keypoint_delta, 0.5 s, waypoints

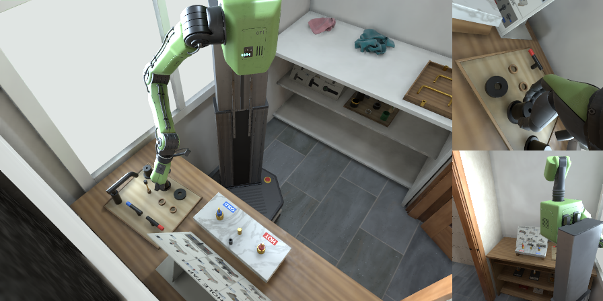R -309 1096 694, -19 94 27, -31 20 -93, 31, tips 16 23 124, 24 69 125, 6 69 125, -10 40 61. Camera 1160, -3 79 62, 100 3 0

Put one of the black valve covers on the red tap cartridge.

R564440447469507461494496485t501516497i499490498m500492497r500501496
